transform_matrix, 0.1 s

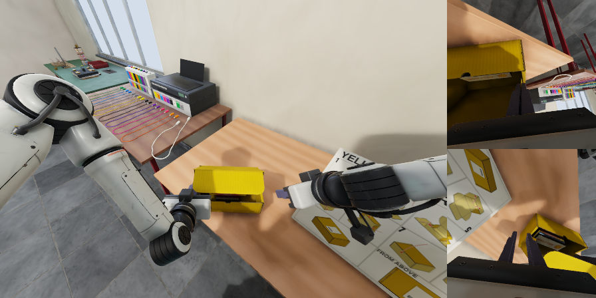R 417 -181 156, 49 14 -86, -31 95 -2, 26. L 467 111 114, 87 1 -49, -2 100 -2, 2. Base. Camera 153 3 573, 74 3 -67, 4 -100 0
right matrix: -0.817 -0.305 0.489 0.417 -0.273 0.952 0.137 -0.181 -0.508 -0.022 -0.861 0.156; gripper: 0.026
left matrix: -0.492 -0.022 0.871 0.467 -0.030 1.000 0.008 0.111 -0.870 -0.022 -0.492 0.114; gripper: 0.002
base: 0.000 0.000 0.000

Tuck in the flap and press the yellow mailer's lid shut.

right matrix: -0.782 -0.483 0.394 0.426 -0.444 0.875 0.193 -0.181 -0.438 -0.024 -0.899 0.183; gripper: 0.066
left matrix: -0.501 -0.024 0.865 0.467 -0.031 0.999 0.010 0.112 -0.865 -0.021 -0.502 0.113; gripper: 0.000
